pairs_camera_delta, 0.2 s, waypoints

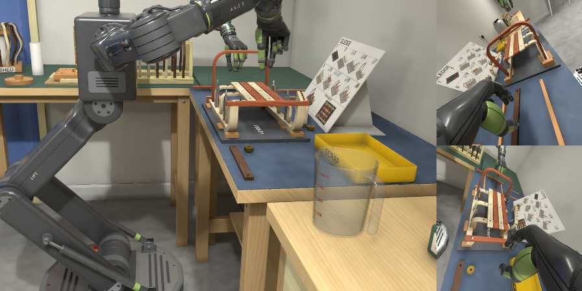R 122 -214 1196, -4 95 32, 35 -29 89, 36, tips 15 21 124, 24 73 125, 6 73 125, -10 40 66, -21 39 60. L 63 -320 1884, 2 98 22, -48 -18 85, 36, tips 15 -21 125, 23 -72 125, 7 -73 126, -10 -41 66, -21 -39 60. Base. Camera 1264, 4 -94 -33

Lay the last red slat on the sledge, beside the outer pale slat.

R: position x=+0 y=+0 z=-1 grip=+1 thumb thumb_x=+0 thumb_y=+0 thumb_z=+0 index index_x=+0 index_y=+1 index_z=+0 middle middle_x=+0 middle_y=+0 middle_z=+0 little little_x=+0 little_y=+0 little_z=+0 | L: position x=-2 y=+31 z=+95 rotation rx=+2.5 ry=+14.8 rz=+5.9 grip=+1 thumb thumb_x=+0 thumb_y=+0 thumb_z=+0 index index_x=+1 index_y=+0 index_z=+0 ring ring_x=+0 ring_y=+0 ring_z=-1 little little_x=+0 little_y=+0 little_z=+0 | base forward=+0 left=+0 turn_left=+0.0
